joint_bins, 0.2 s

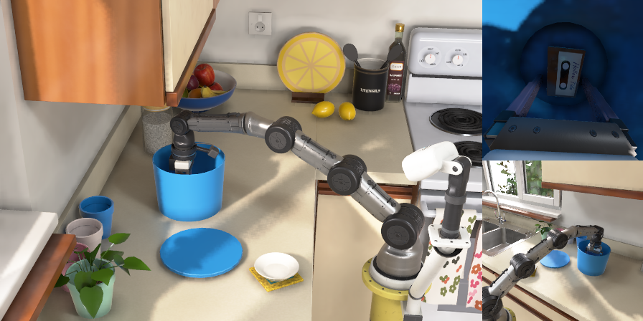R joints 20 55 3 42 0 79 -20, 577 -214 16, 0 0 -100, 1 100 0, 80. Camera 244 1577 1101, 9 -88 -47, -99 -10 1

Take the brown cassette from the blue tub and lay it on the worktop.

128 128 128 128 128 128 128 159
